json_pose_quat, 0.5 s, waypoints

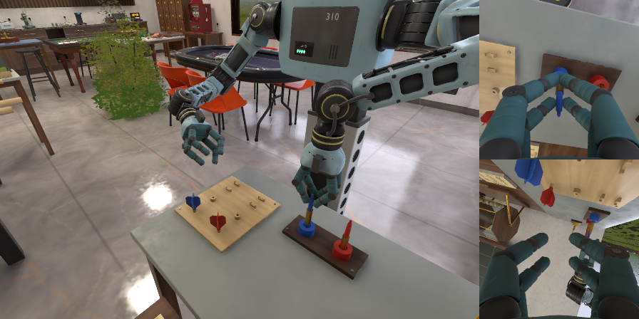R 488 -61 146, 25 90 -36, -94 14 -30, 25, tips 19 -21 131, 19 21 131, -19 21 131, -19 -21 131. L 403 204 113, 2 -2 -100, -19 98 -3, 0, tips 19 6 131, 19 -7 130, -19 -11 131, -19 12 130. Base. Camera 828 403 487, -59 -61 -53, -71 70 -2
{"right": {"position": [0.488, -0.061, 0.146], "rotation": [0.498, -0.600, 0.568, 0.264], "gripper": 0.025, "thumb": [0.019, -0.021, 0.131], "index": [0.019, 0.021, 0.131], "middle": [-0.019, 0.021, 0.131], "ring": [-0.019, -0.021, 0.131]}, "left": {"position": [0.403, 0.204, 0.113], "rotation": [0.010, -0.097, 0.995, -0.013], "gripper": 0.000, "thumb": [0.019, 0.006, 0.131], "index": [0.019, -0.007, 0.130], "middle": [-0.019, -0.011, 0.131], "ring": [-0.019, 0.012, 0.130]}, "base": [0.000, 0.000, 0.000]}

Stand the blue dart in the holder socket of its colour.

{"right": {"thumb": [0.019, -0.022, 0.131], "index": [0.019, 0.020, 0.131]}, "left": {"position": [0.403, 0.204, 0.096], "rotation": [0.012, -0.098, 0.995, -0.014], "thumb": [0.019, 0.005, 0.131], "index": [0.019, -0.004, 0.129], "middle": [-0.019, -0.007, 0.129], "ring": [-0.019, 0.008, 0.129]}}
